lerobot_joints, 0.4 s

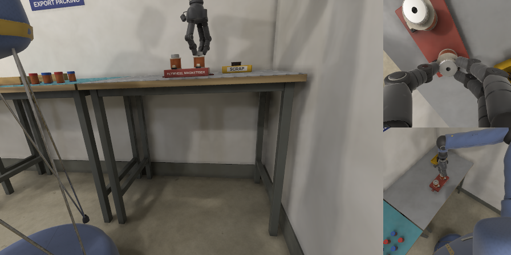R joints 108 36 -112 106 -75 10 160, 751 -189 911, 1 0 -100, 100 -3 1, 29, tips 0 -26 177, 15 25 179, -15 25 178. Torso joints 629. Base. Camera 12 -720 845, 74 60 -31, 61 -79 -5
{"j1.pos": 108.3, "j2.pos": 36.5, "j3.pos": -112.1, "j4.pos": 106.3, "j5.pos": -75.3, "j6.pos": 10.3, "j7.pos": 160.4, "grip.pos": 19, "thumb_x.pos": 0.0, "thumb_y.pos": -26.1, "thumb_z.pos": 176.7, "index_x.pos": 15.2, "index_y.pos": 25.1, "index_z.pos": 178.5, "middle_x.pos": -15.2, "middle_y.pos": 24.8, "middle_z.pos": 177.9, "t1.pos": 629.5, "forward.pos": 0.0, "left.pos": 0.0, "turn_left.pos": 0.0}

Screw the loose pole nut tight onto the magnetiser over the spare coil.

{"j1.pos": 110.8, "j2.pos": 35.5, "j3.pos": -116.1, "j4.pos": 106.3, "j5.pos": -72.3, "j6.pos": 11.9, "j7.pos": 118.1, "grip.pos": 27, "thumb_x.pos": 0.0, "thumb_y.pos": -32.3, "thumb_z.pos": 176.7, "index_x.pos": 15.2, "index_y.pos": 32.0, "index_z.pos": 178.6, "middle_x.pos": -15.2, "middle_y.pos": 31.3, "middle_z.pos": 178.0, "t1.pos": 629.1, "forward.pos": 0.0, "left.pos": -0.1, "turn_left.pos": 0.0}
